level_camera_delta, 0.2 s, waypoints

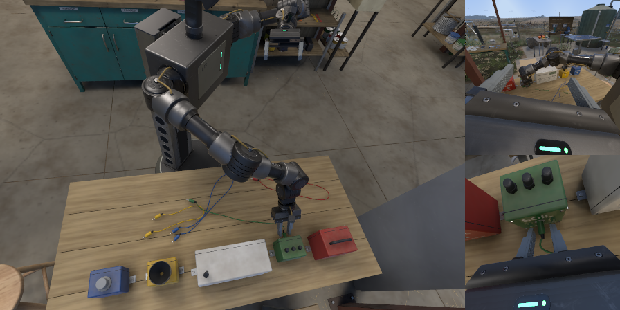R 337 962 231, 11 80 -59, -98 0 -19, 30. L 244 494 746, -15 11 -98, -96 23 17, 110. Camera 1020, 10 85 52, 99 -12 0

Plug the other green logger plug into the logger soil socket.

R486473512498492500500 L499500501
